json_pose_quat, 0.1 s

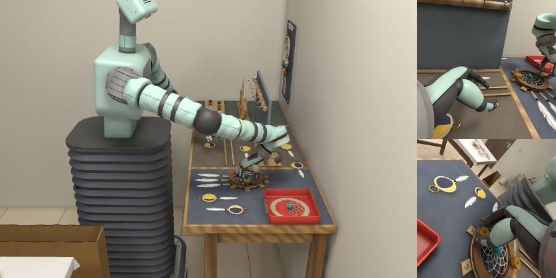R 485 -244 34, 0 0 -100, -100 2 0, 17, tips 13 24 104, 21 53 105, 6 55 106. L 366 15 79, 18 -72 -67, -97 -25 0, 20, tips 13 -17 105, 13 -62 105, 5 -36 62. Base. Camera 345 -1509 798, 0 91 -42, 100 0 0
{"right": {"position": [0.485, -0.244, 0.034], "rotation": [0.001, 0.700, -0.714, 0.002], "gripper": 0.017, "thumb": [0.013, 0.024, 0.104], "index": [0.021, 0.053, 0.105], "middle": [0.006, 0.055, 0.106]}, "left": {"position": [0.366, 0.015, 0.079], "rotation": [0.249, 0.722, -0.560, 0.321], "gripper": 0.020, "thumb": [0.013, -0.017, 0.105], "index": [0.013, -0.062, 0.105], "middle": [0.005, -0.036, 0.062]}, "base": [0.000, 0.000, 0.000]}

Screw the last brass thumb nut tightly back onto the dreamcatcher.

{"right": {"position": [0.485, -0.244, 0.035], "rotation": [-0.001, 0.521, -0.854, 0.005], "gripper": 0.002, "thumb": [0.013, 0.040, 0.099], "index": [0.019, 0.046, 0.103], "middle": [0.005, 0.044, 0.101]}, "left": {"index": [0.012, -0.062, 0.105]}}
